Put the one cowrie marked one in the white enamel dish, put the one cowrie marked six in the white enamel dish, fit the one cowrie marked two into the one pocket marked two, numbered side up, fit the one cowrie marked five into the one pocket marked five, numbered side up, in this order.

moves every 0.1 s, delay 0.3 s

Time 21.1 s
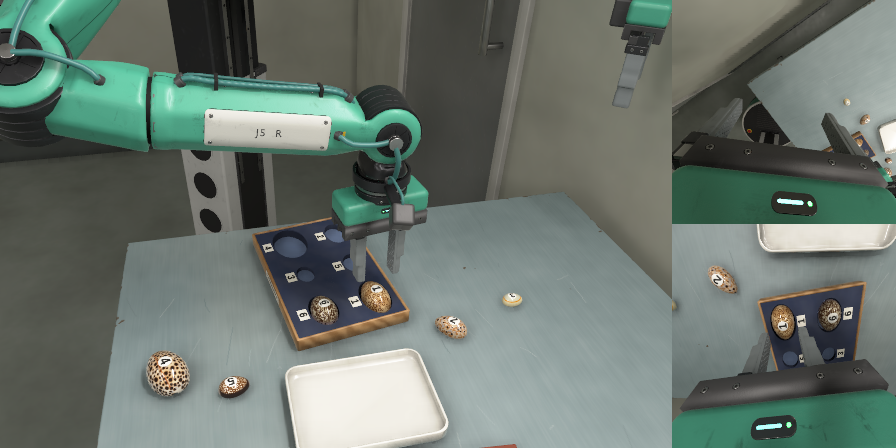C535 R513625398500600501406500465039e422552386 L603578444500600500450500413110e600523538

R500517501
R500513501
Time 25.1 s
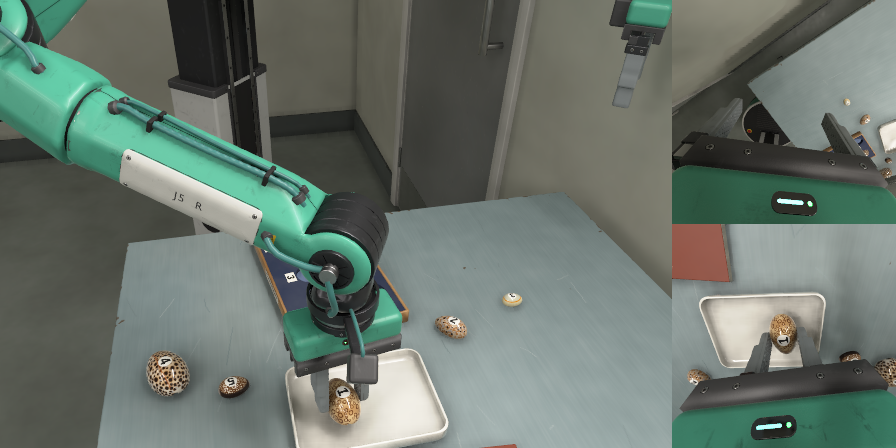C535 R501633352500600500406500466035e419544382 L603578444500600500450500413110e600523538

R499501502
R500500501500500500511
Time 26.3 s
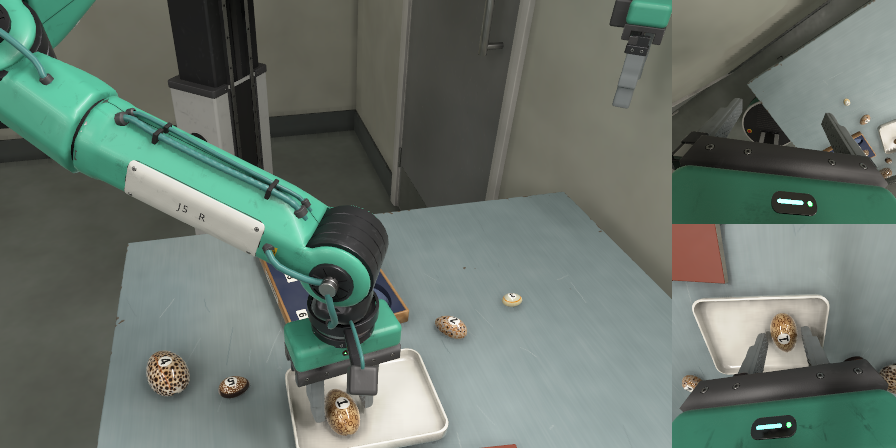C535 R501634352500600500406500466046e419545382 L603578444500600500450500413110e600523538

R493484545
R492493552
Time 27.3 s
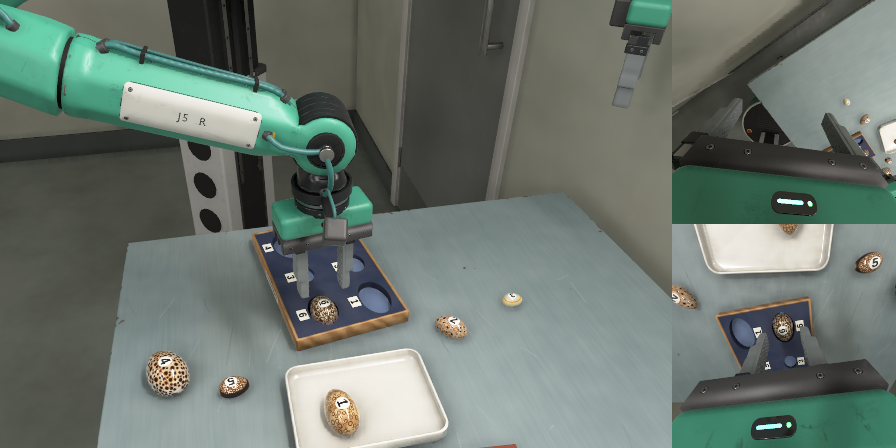C535 R496623390500600500406500466043e408536382 L603578445500600500450500413110e600523538

hold
R500509501
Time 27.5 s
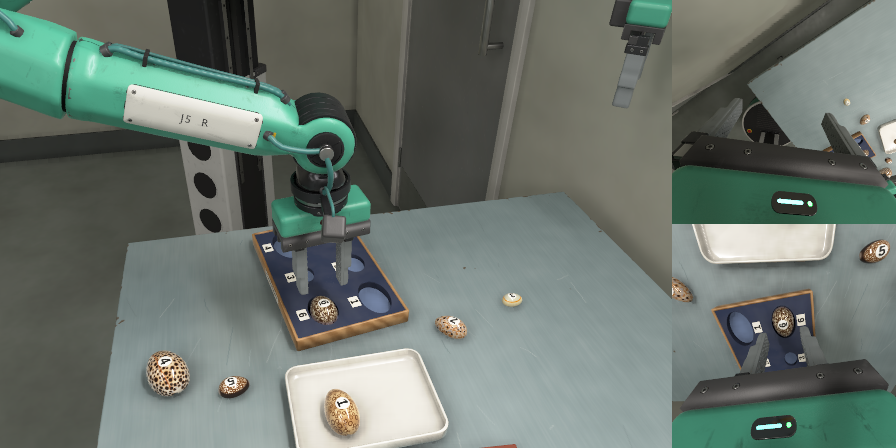C535 R495624392500600500406500466043e408537383 L603578444500600500450500413110e600523538

R500518501
R500520501
R500517500
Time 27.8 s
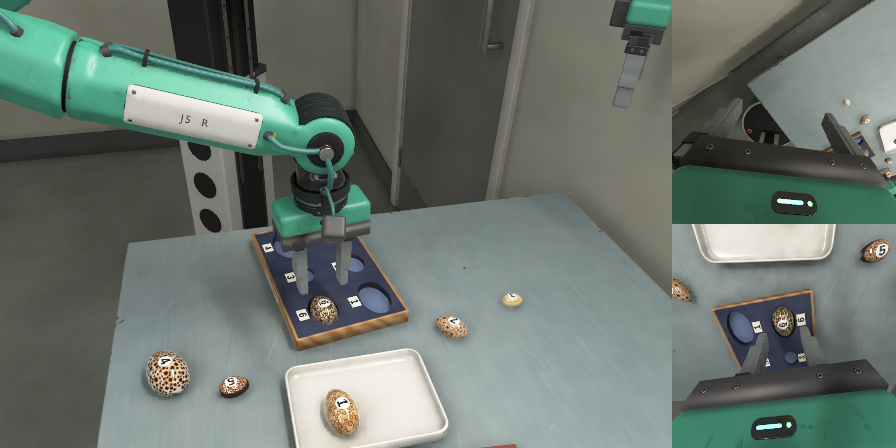C535 R495624392500600500406500466043e408537383 L603578444500600500450500413110e600523538

R500512501
R499508501
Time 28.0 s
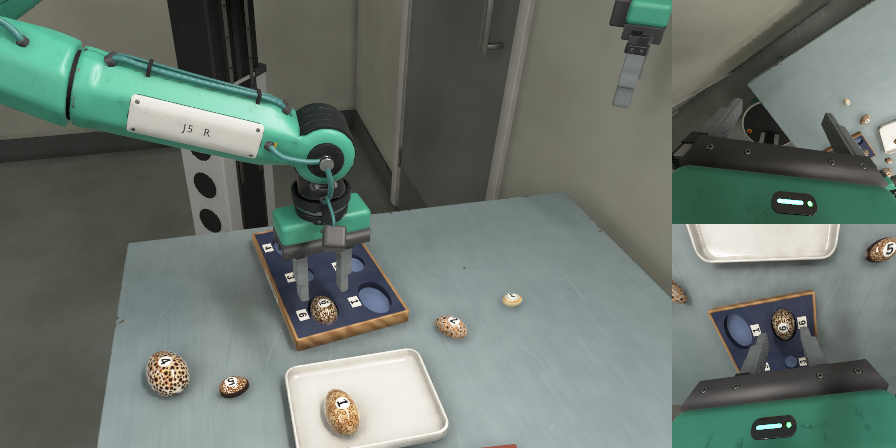C535 R495629392500600500406500466043e409540384 L603578445500600500450500413110e600523538

R499505502
hold
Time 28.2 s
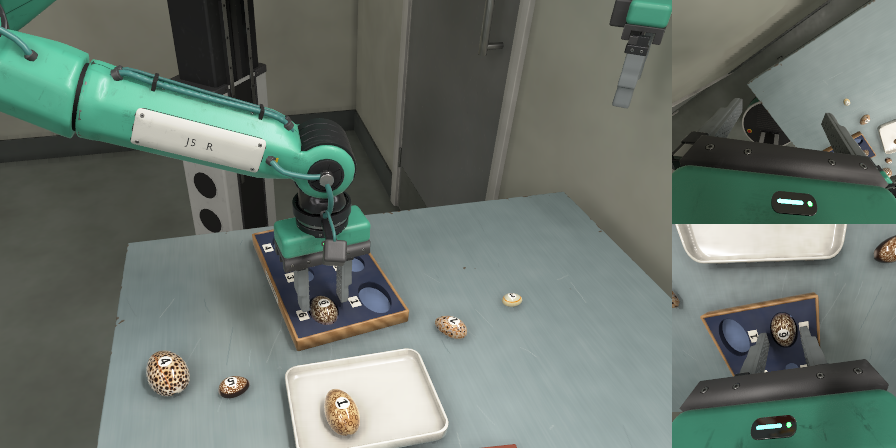C535 R495633392500600500406500466043e409542385 L603578444500600500450500413110e600523538

R500500501
R500500501500500500493
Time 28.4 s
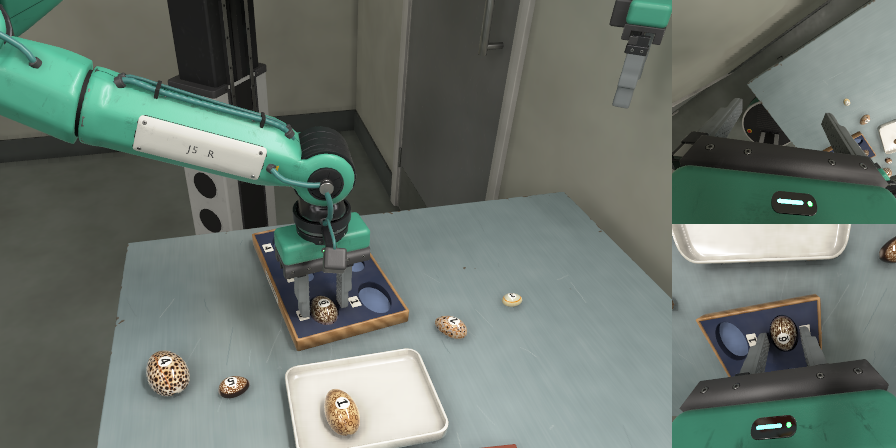C535 R495635392500600500406500466043e409543385 L603578444500600500450500413110e600523538

hold
R500500501500500500493
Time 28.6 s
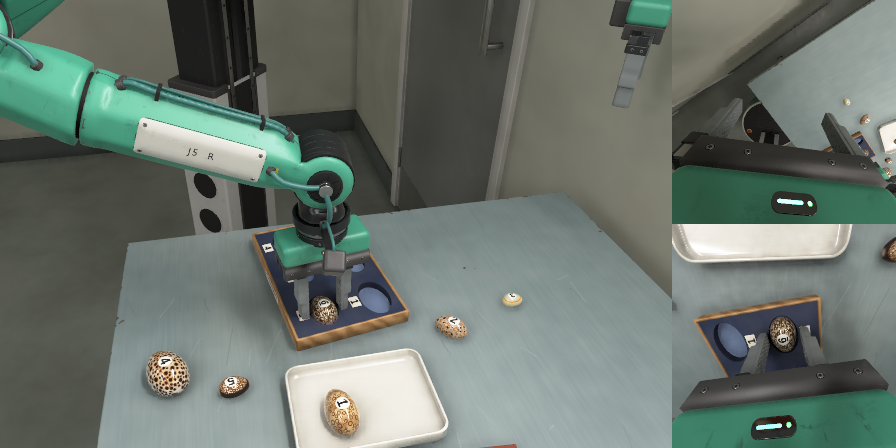C535 R495635392500600500406500466043e409544386 L603578445500600500450500413110e600523538

hold
R499500501500500500493
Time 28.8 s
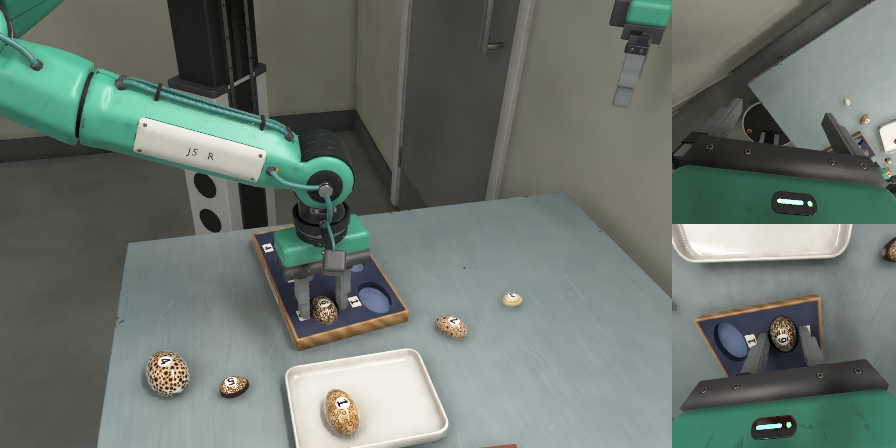C535 R495635392500600500406500466037e410544386 L603578445500600500450500413110e600523538

hold
hold
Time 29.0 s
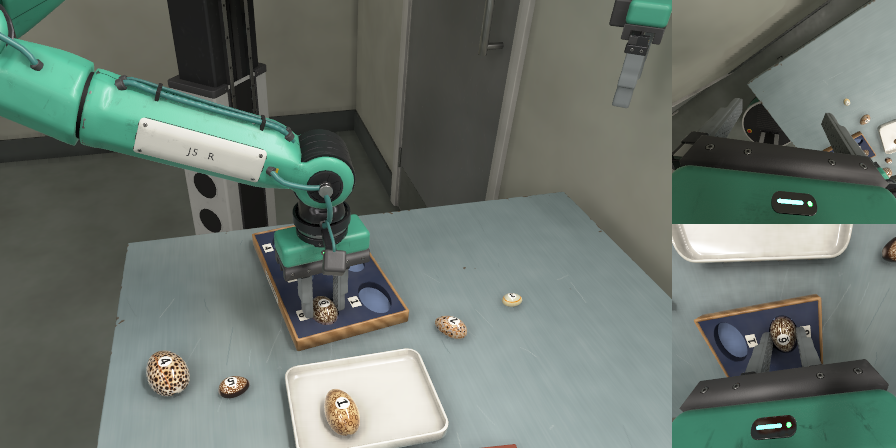C535 R495635392500600500406500466033e410544386 L603578445500600500450500413110e600523538

R500493501
R500485500
R502474497e501486492
R505468493e503483490
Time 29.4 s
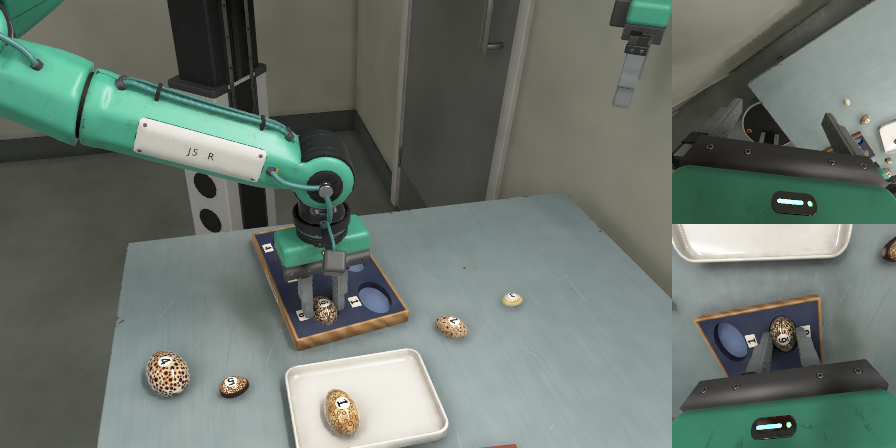C535 R495635392500600500406500466033e409543385 L603578444500600500450500413110e600523538

R514473480
R522484466
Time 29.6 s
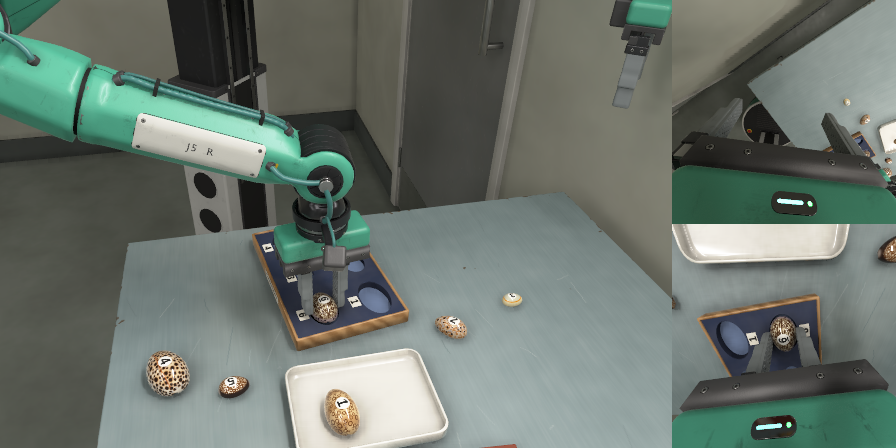C535 R495633392500600500406500466033e409542385 L603578444500600500450500413110e600523538

R527492460
R527498459
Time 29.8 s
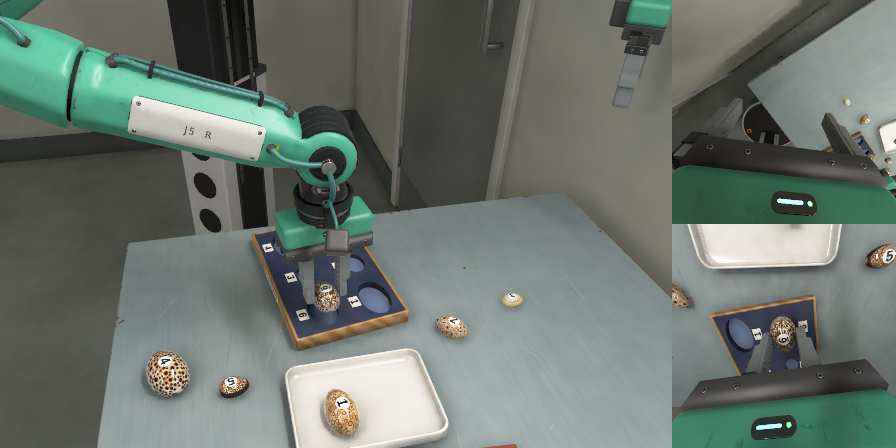C535 R497626390500600500406500466033e409538383 L603578444500600500450500413110e600523538

R525504463499500500500
R521508468
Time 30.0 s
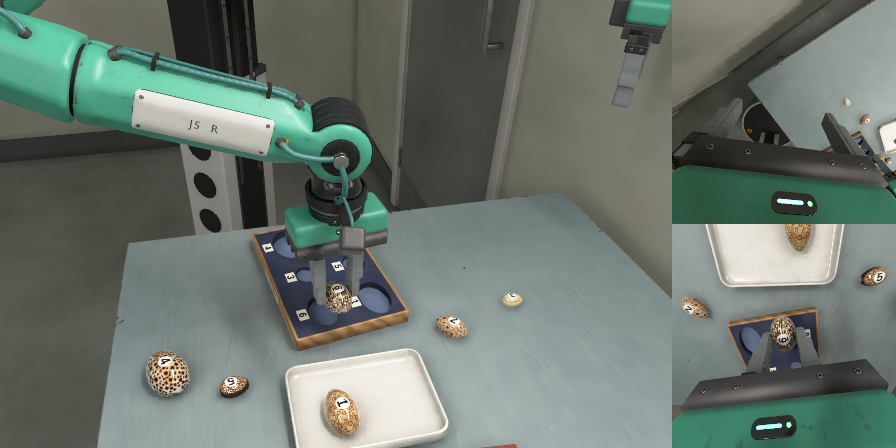C535 R503622380500600501406500466033e415540381 L603578445500600500450500413110e600523538

R514512478
R509514487
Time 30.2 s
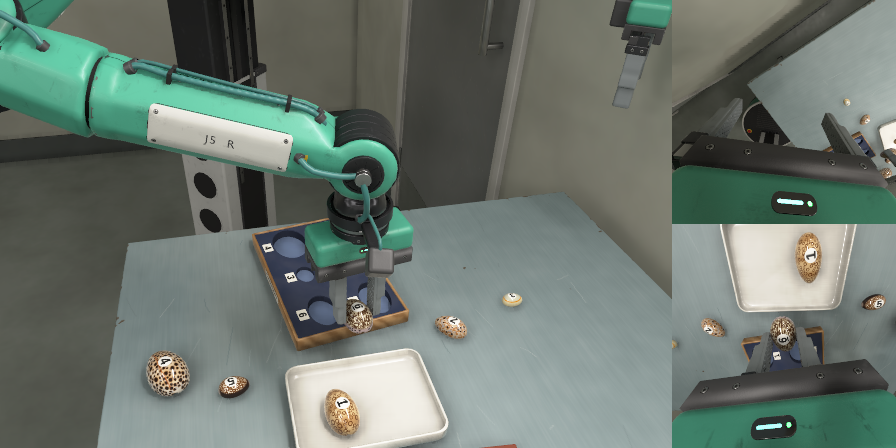C535 R507622373500600501406500466033e417542381 L603578444500600500450500413110e600523538

R503509495
hold
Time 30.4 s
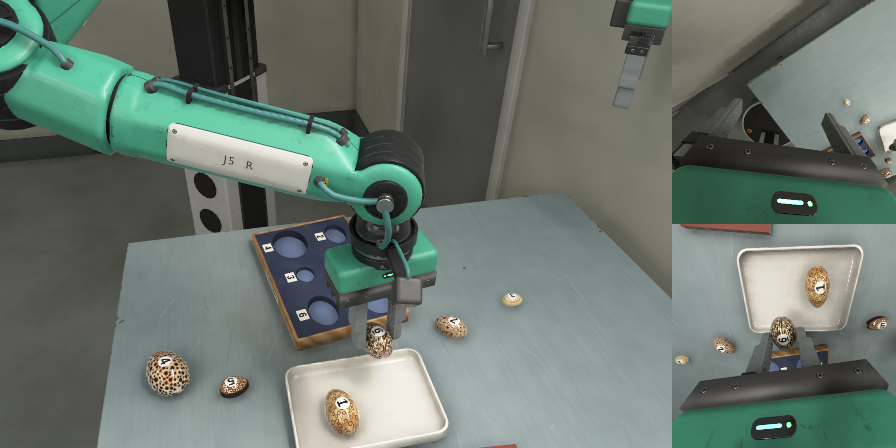C535 R513625364500600501406500466033e425547382 L603578444500600500450500413110e600523538

hold
hold
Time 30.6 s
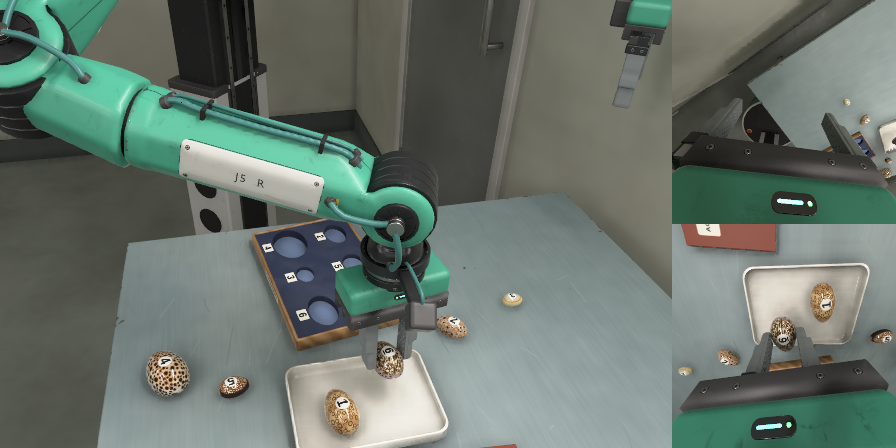C535 R515627362500600501406500466033e426548382 L603578444500600500450500413110e600523538

R500507502
R500515502
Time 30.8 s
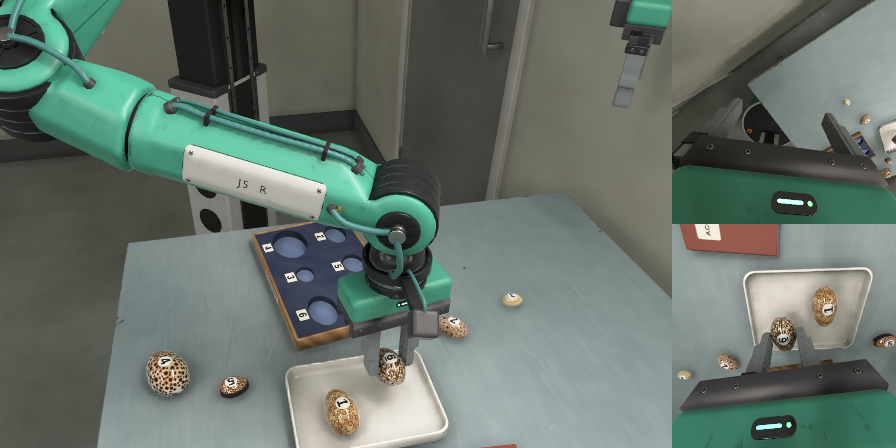C535 R515628362500600500406500466033e426548382 L603578444500600500450500413110e600523538

R500516502
R500512501
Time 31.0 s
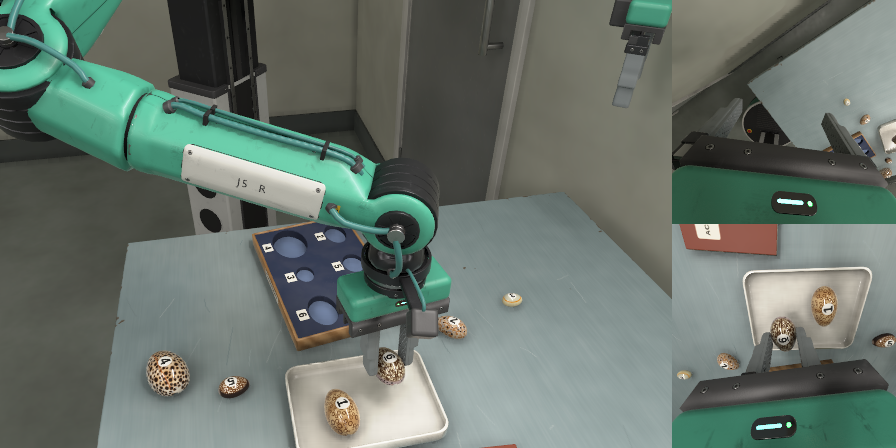C535 R515628362500600500406500466033e426548382 L603578445500600500450500413110e600523538

R499508501
R500505502
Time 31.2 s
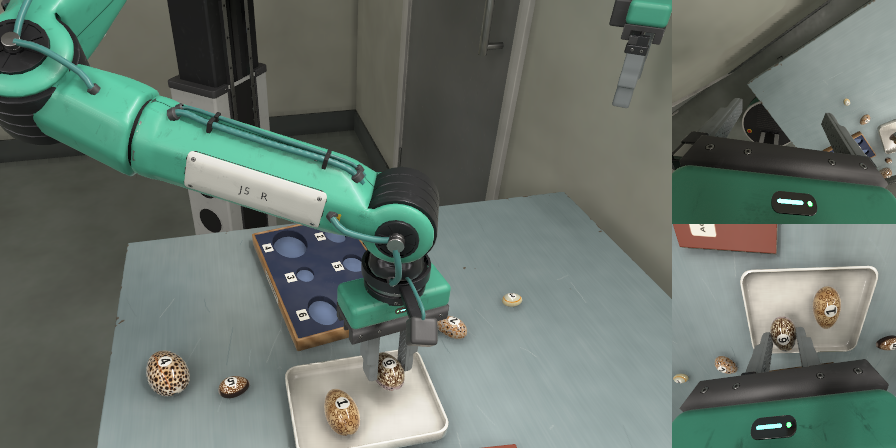C535 R515632362500600501406500466033e427550383 L603578445500600500450500413110e600523538

R500502502
R499500501500500500511
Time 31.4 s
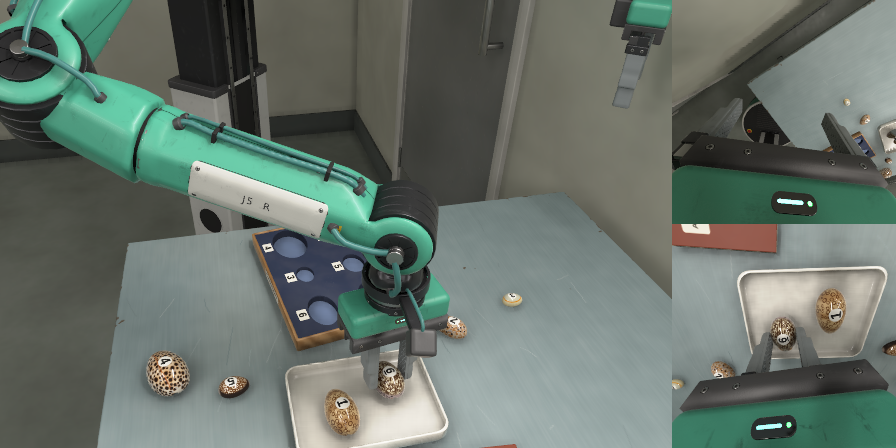C535 R515635362500600500406500466033e428552384 L603578444500600500450500413110e600523538

hold
hold
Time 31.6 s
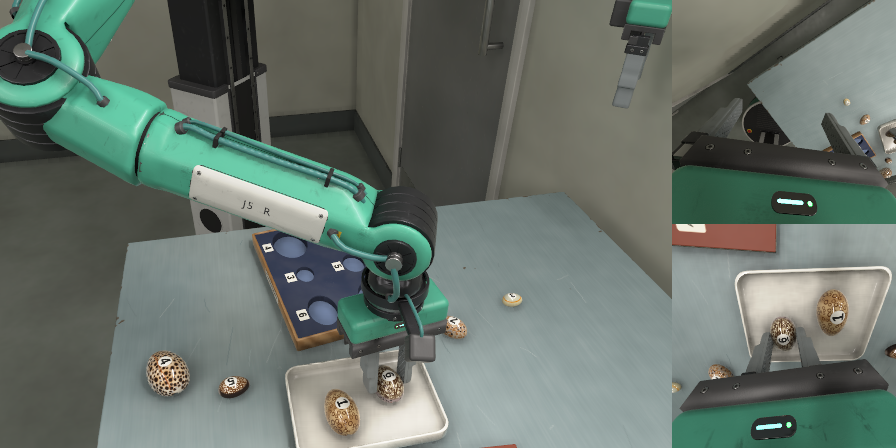C535 R515637362500600500406500466033e428552384 L603578444500600500450500413110e600523538

hold
hold
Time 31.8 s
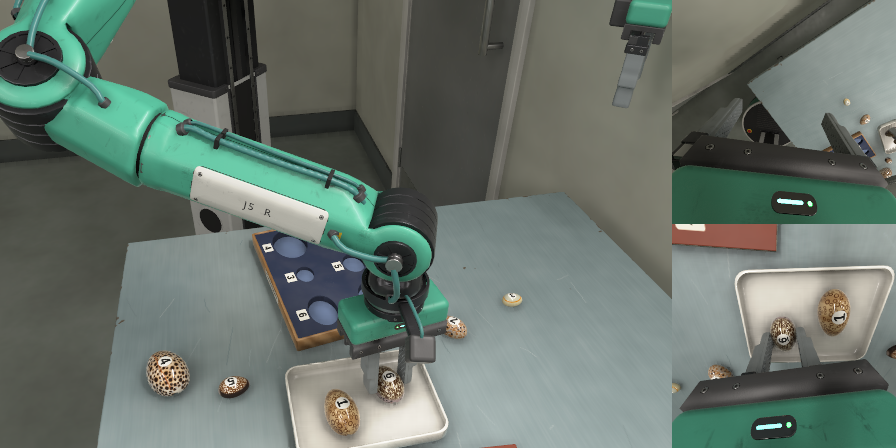C535 R515637362500600500406500466044e428552384 L603578445500600500450500413110e600523538

hold
R500490502
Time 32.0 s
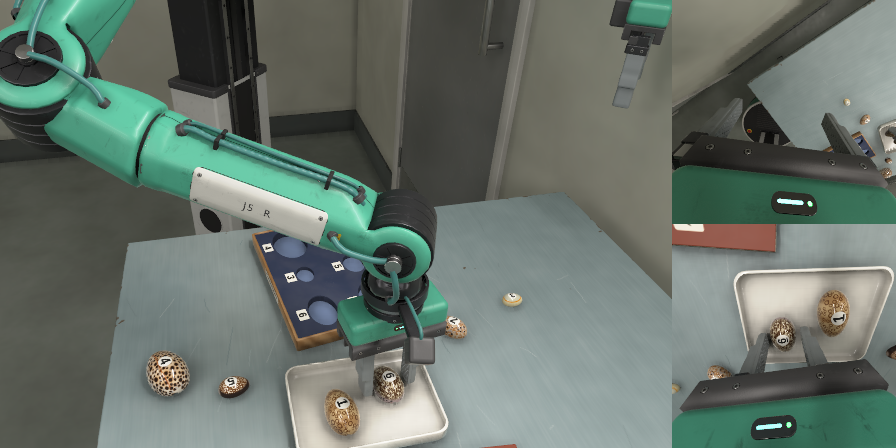C535 R515637362500600501406500466044e428552384 L603578444500600500450500413110e600523538

R500480502499499500500
R503471504499493500500
R507468509500487500500
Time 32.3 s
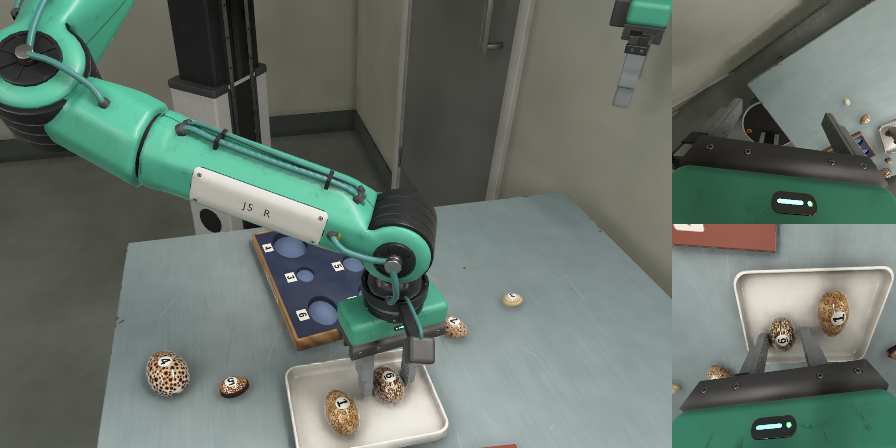C535 R515636362500600501406500466044e428552384 L603578444500600500450500413110e600523538

R516474518500485500500
R525483528500483500497
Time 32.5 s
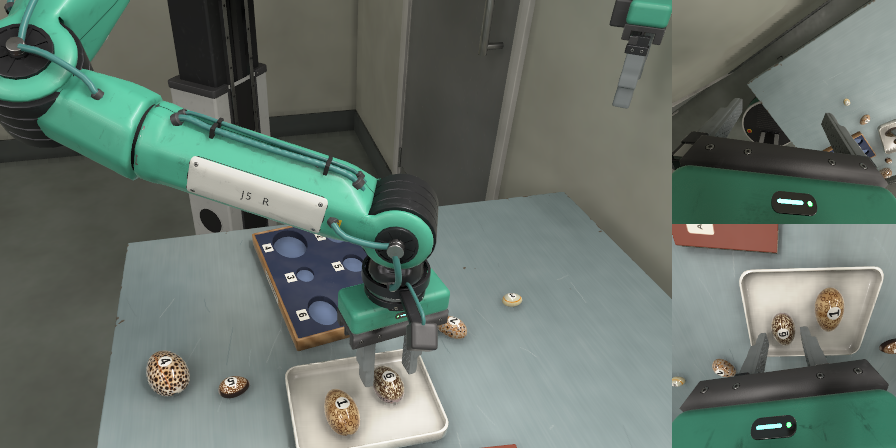C535 R515631363500600500407500464044e427551383 L603578444500600500450500413110e600523538

R531492533500482500500
R531498533500483500500
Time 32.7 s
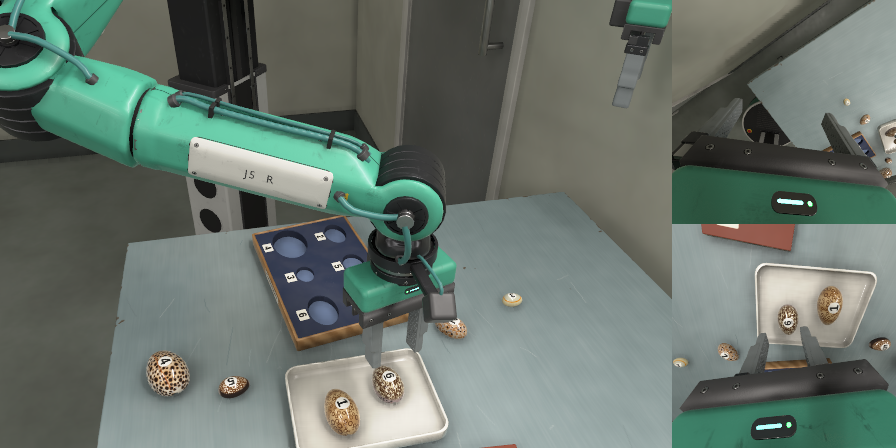C535 R517624365500600500411500454044e427548382 L603578444500600500450500413110e600523538

R530503531500484500500e530512504
R527507529500484500500
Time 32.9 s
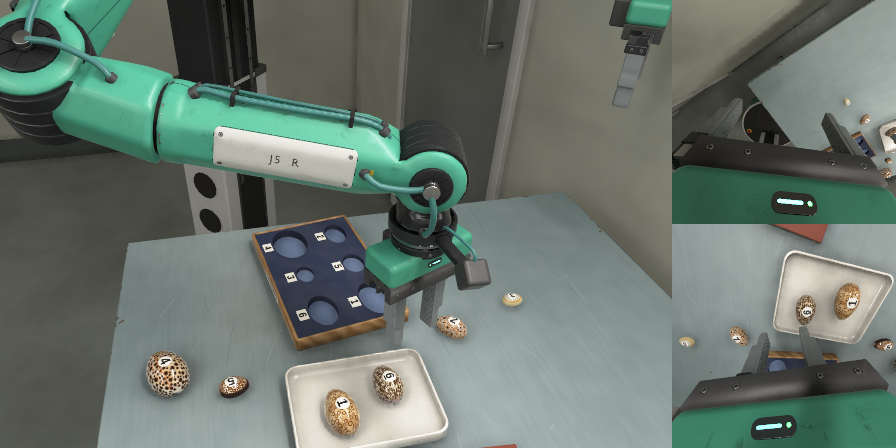C535 R523622371500600500418500442041e430549382 L603578445500600500450500413110e600523538

R520511521500487500500
R512514515500490500500
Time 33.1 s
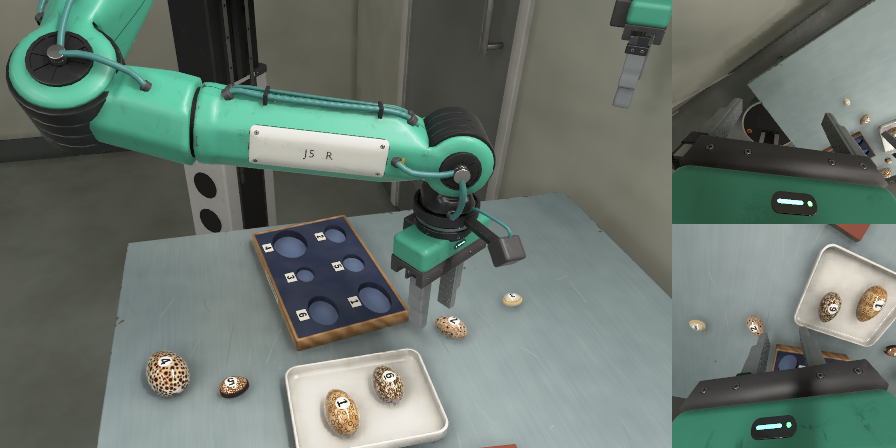C535 R531622378500600500426500432041e436552383 L603578444500600500450500413110e600523538

R505509508
R501502502500498499500
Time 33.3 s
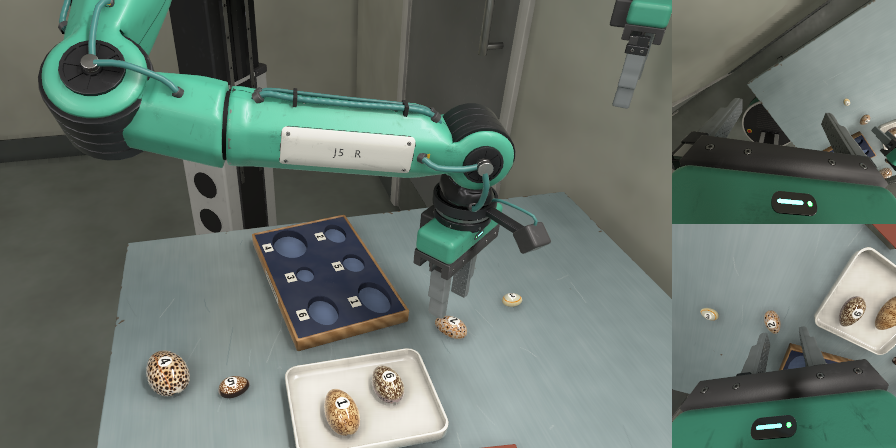C535 R536624384500600500435500424041e442554384 L603578444500600500450500413110e600523538

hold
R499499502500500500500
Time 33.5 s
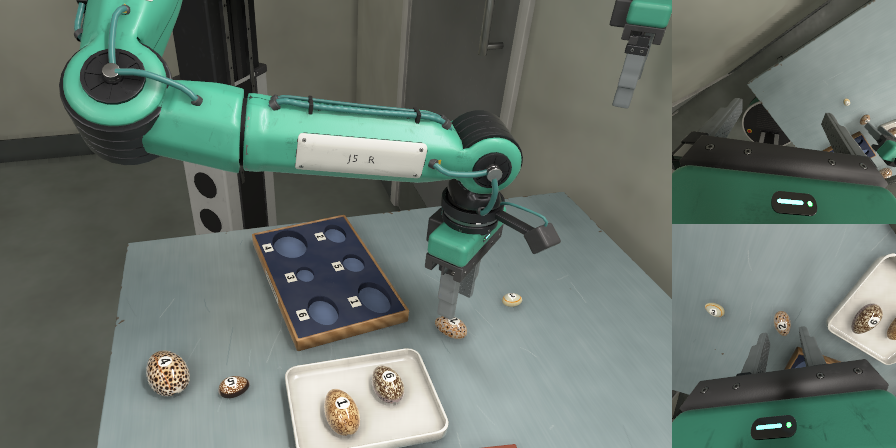C535 R538628386499600500440500420041e446557385 L603578444500600500450500413110e600523538

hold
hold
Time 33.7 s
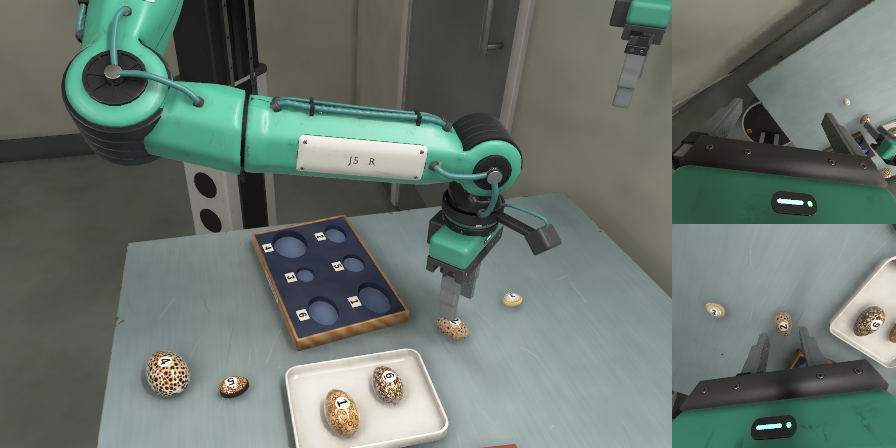C535 R539628386500600500440500420041e446557385 L603578444500600500450500413110e600523538

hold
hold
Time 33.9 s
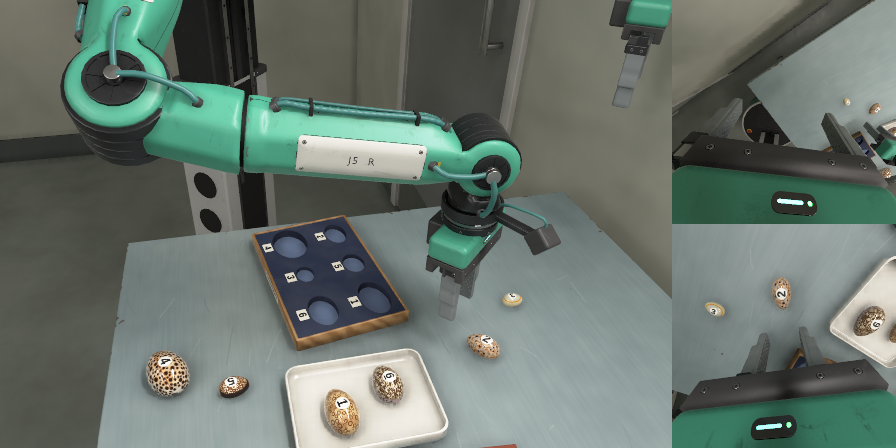C535 R539628386500600500440500420041e446557385 L603578444500600500450500413110e600523538

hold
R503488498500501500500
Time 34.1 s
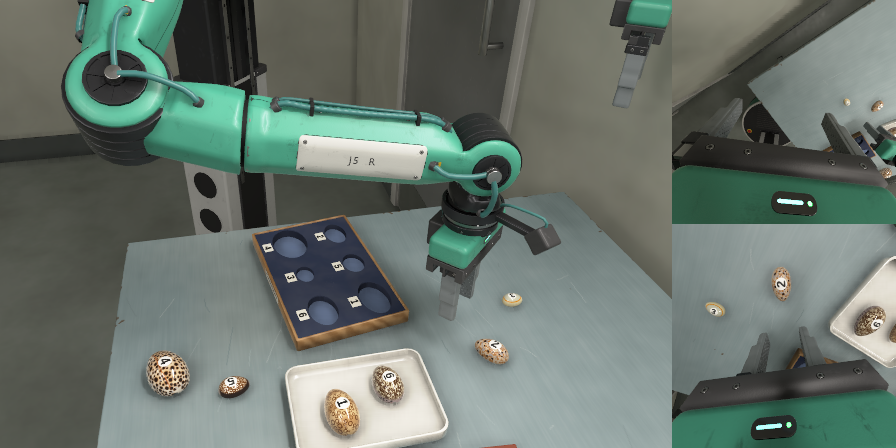C535 R539628386500600500440500420041e446557385 L603578445500600500450500413110e600523538

R508480493500502500500
R518483483500503500500
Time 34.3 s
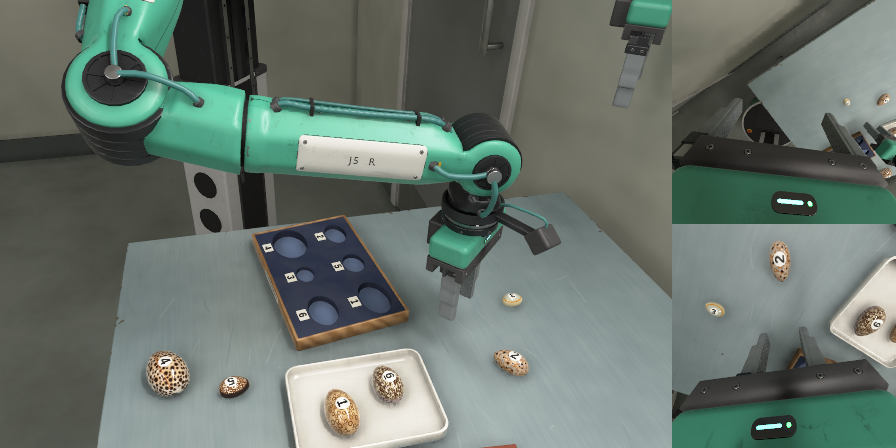C535 R539628386500600500440500420041e446557385 L603578445500600500450500413110e600523538

R527492475500503500500
R530500474500502500500
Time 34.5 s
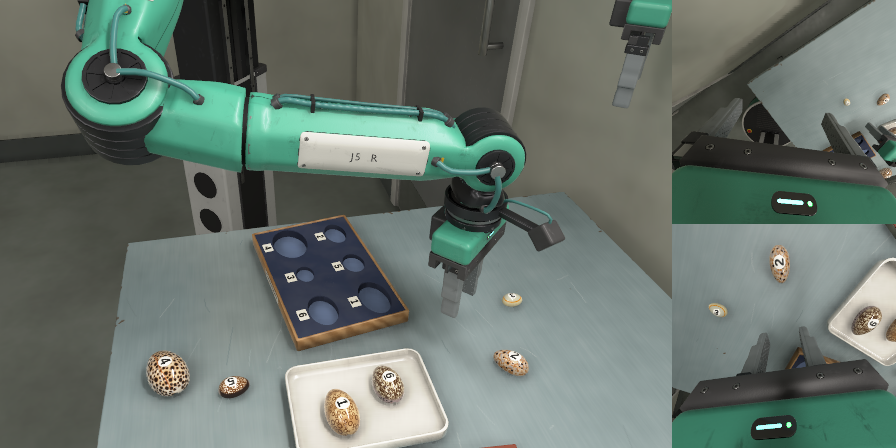C535 R540625385500600500439500420041e446557385 L603578444500600500450500413110e600523538

R527506477499502500500
R517511484499502500500
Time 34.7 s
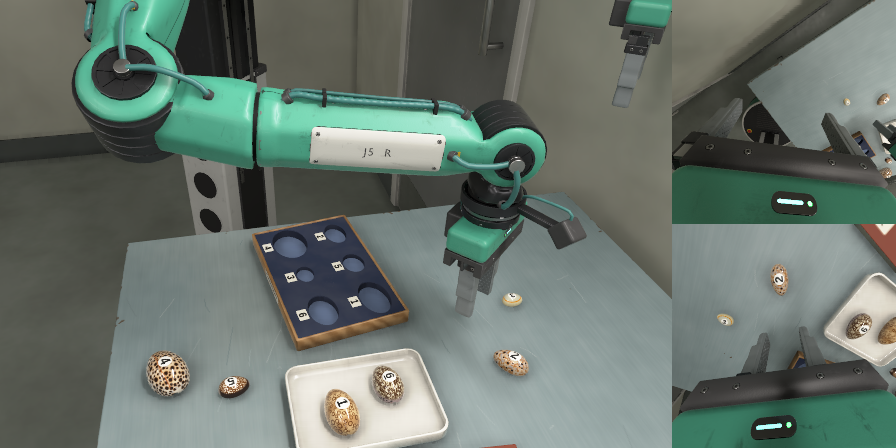C535 R544622381500600500438500422041e450556384 L603578445500600500450500413110e600523538

R509514492
R503509497
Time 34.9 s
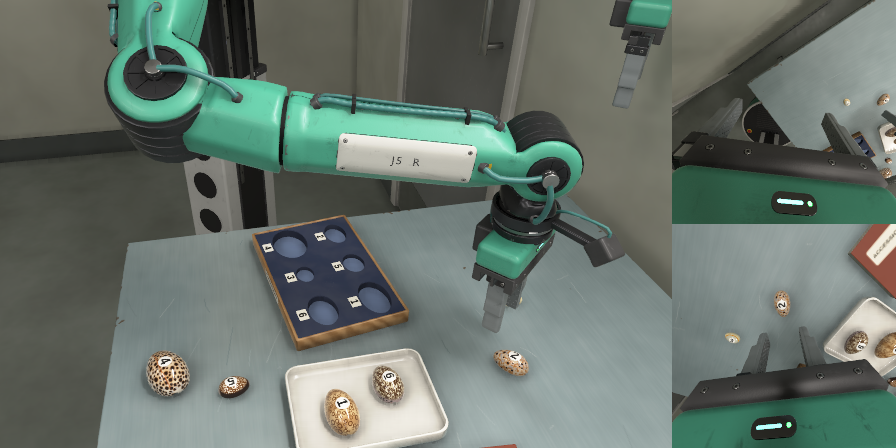C535 R551623375500600501436500423041e457556385 L603578444500600500450500413110e600523538

hold
hold
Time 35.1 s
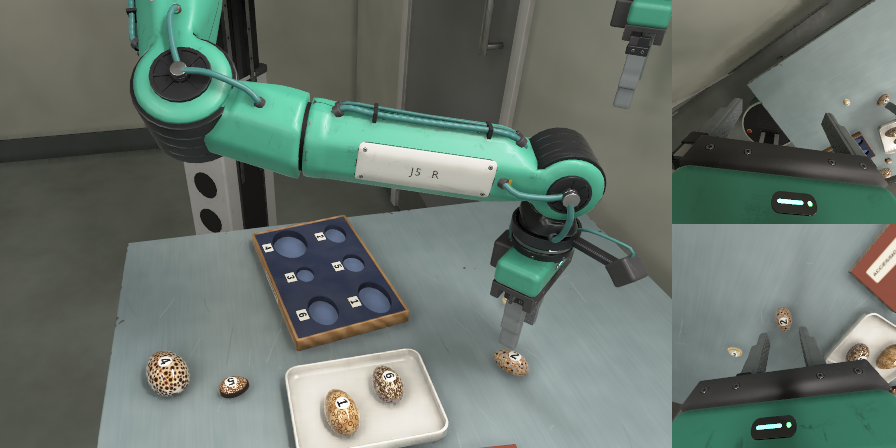C535 R554626372499600501435500424041e462557386 L603578444500600500450500413110e600523538

hold
R499508503500502500500
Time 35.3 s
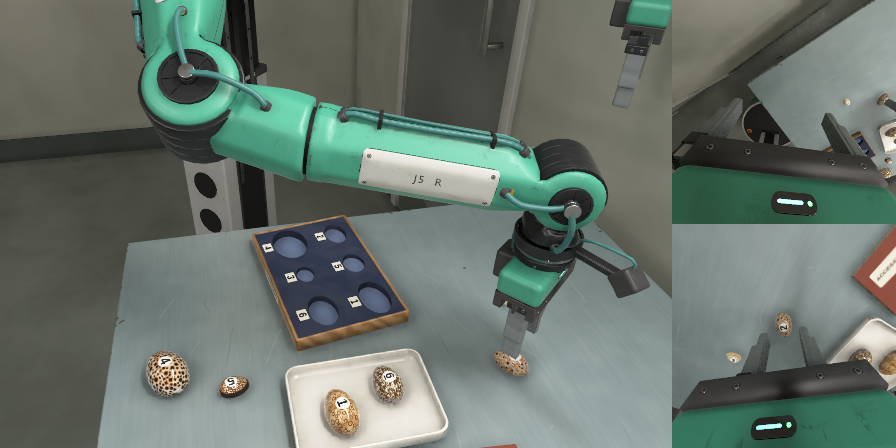C535 R555628371500600500435500424041e464557387 L603578444500600500450500413110e600523538

R498516503500503500500
R498519502
R500517502
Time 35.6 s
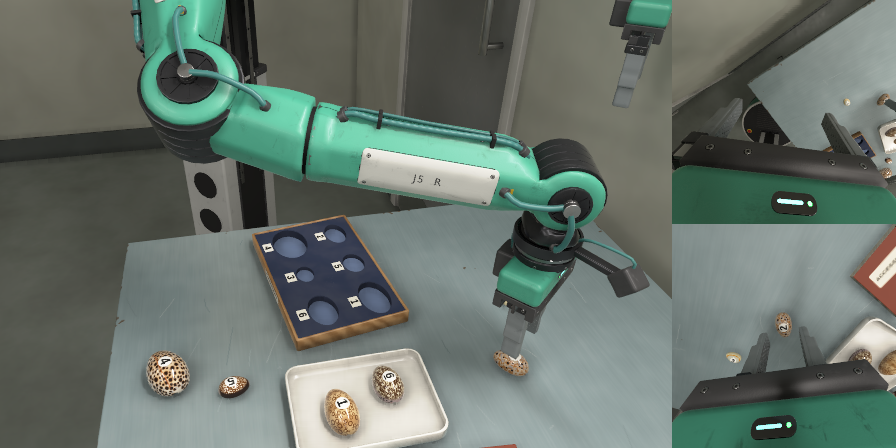C535 R555628371500600500435500424041e464557387 L603578445500600500450500413110e600523538

R500513502
R499507502
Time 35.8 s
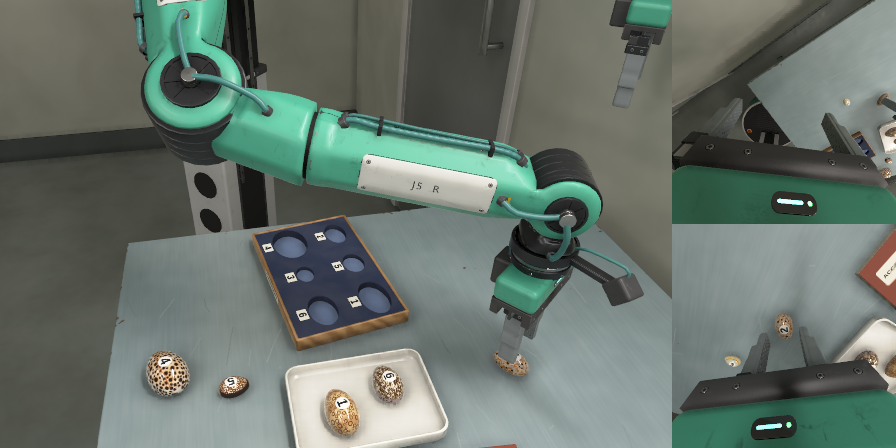C535 R555632371500600500434500425041e464559388 L603578445500600500450500413110e600523538

R499503501
hold
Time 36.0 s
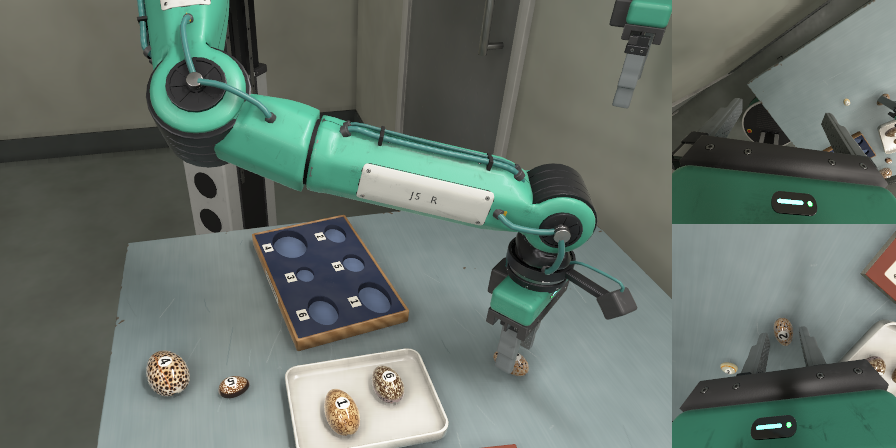C535 R555637372500600500433500425041e465561390 L603578444500600500450500413110e600523538

hold
R500498501500500500493
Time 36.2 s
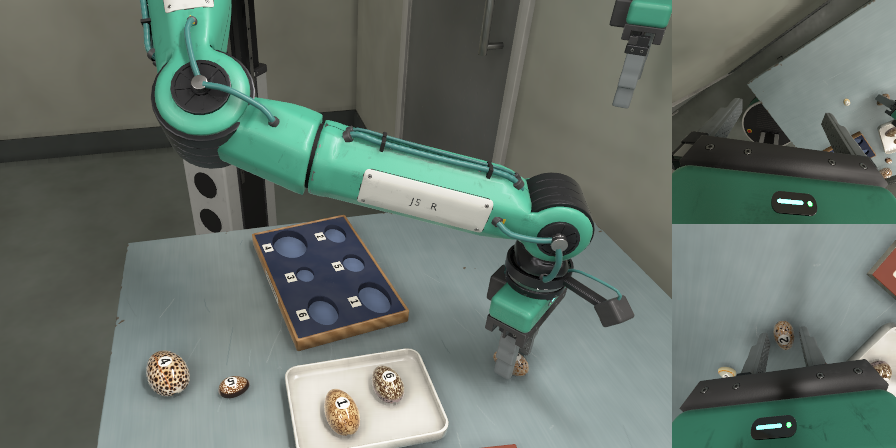C535 R555638372500600500433500425041e465561390 L603578444500600500450500413110e600523538

hold
R499499502500500500493
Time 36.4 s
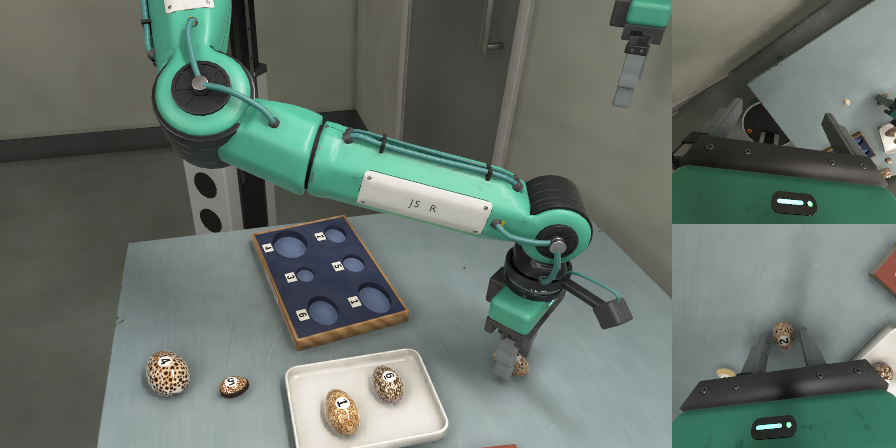C535 R555638372500600500433500425041e465561391 L603578444500600500450500413110e600523538

R499499502499500500493
hold
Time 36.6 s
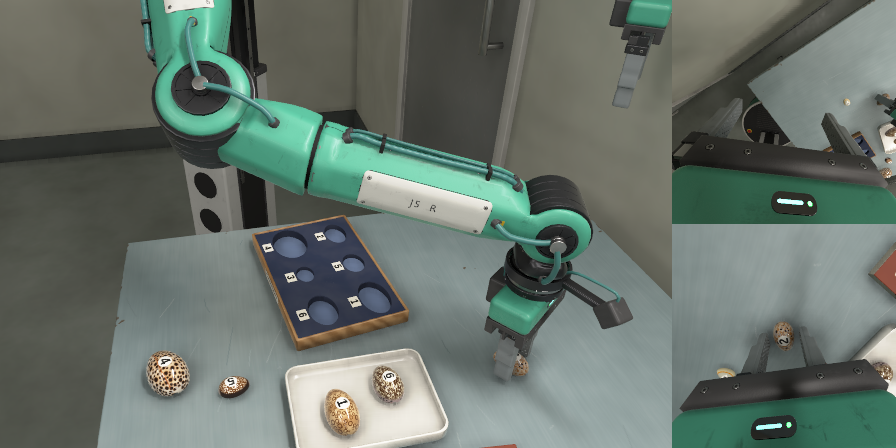C535 R555638371500600500433500425040e466561390 L603578444500600500450500413110e600523538

R499498501500500500493
hold
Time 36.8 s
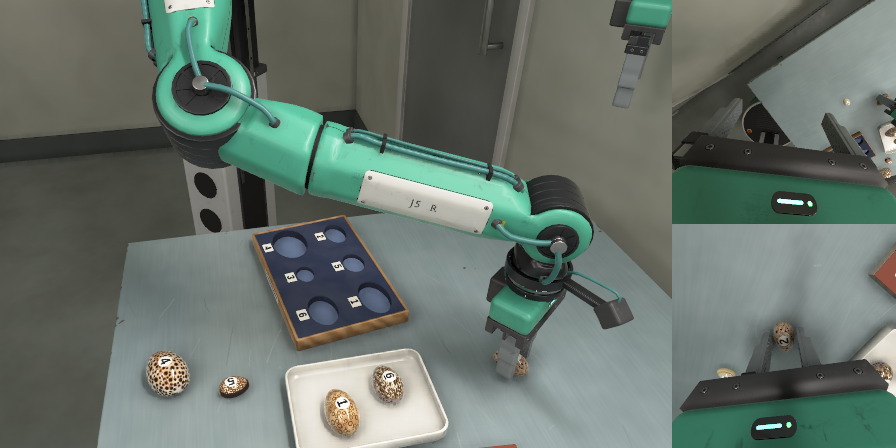C535 R555639372500600500433500425028e465561391 L603578444500600500450500413110e600523538

R500499501500500499493
hold
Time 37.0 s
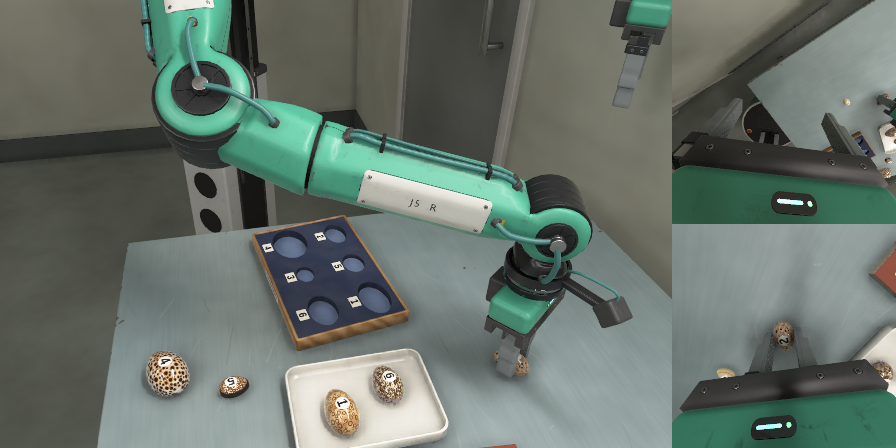C535 R555638372500600500433500425028e465561391 L603578444500600500450500413110e600523538

hold
R499492501
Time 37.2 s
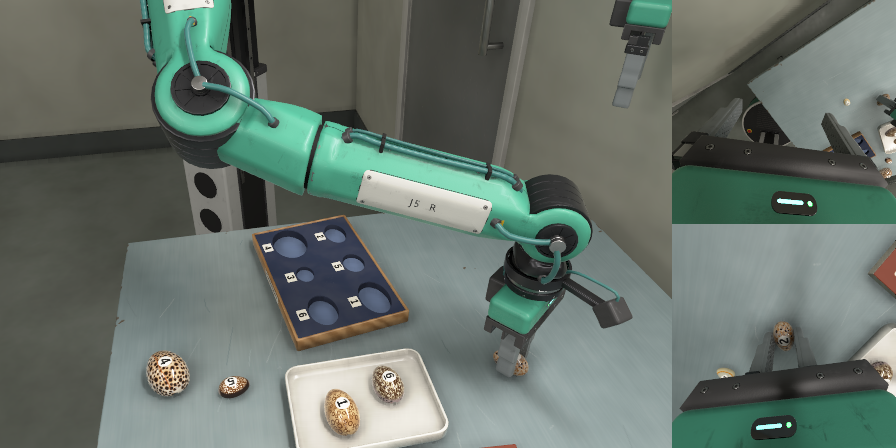C535 R554638372500600500433500425027e465561390 L603578444500600500450500413110e600523538

R499483502
R498471504500503501500
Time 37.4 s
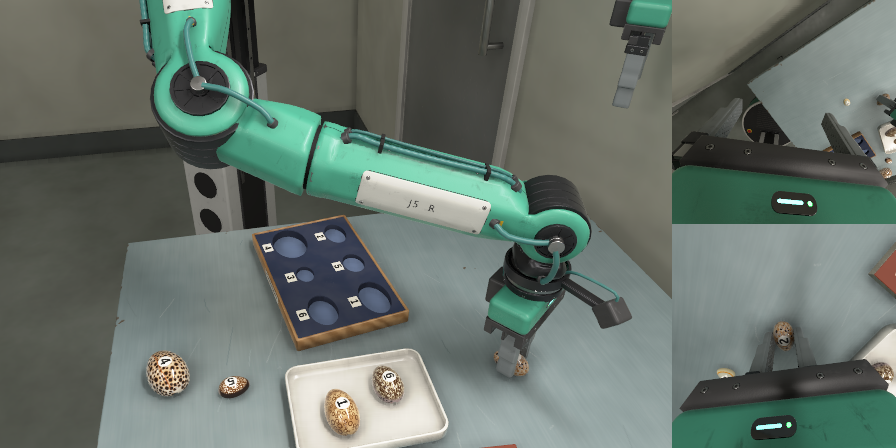C535 R555638372500600500433500425027e465561391 L603578444500600500450500413110e600523538

R494464508500506501500e493489490
R483468520500507500500
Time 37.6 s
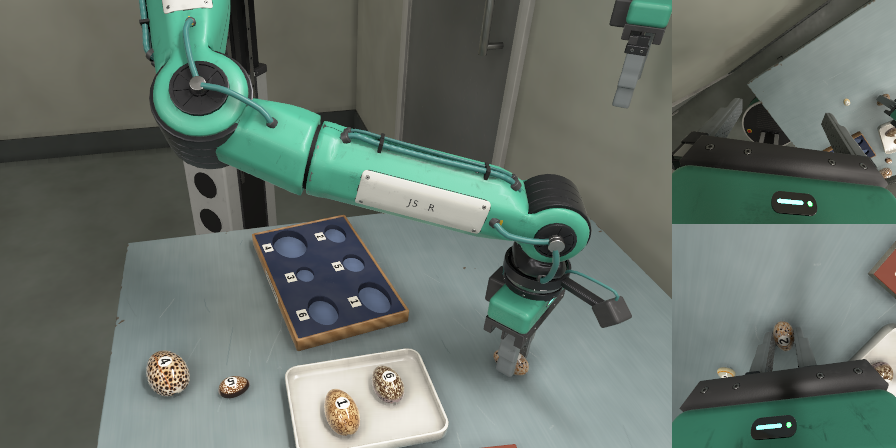C535 R555637372500600500433500425027e465561390 L603578444500600500450500413110e600523538

R472477533500507500500
R466489541500508500500
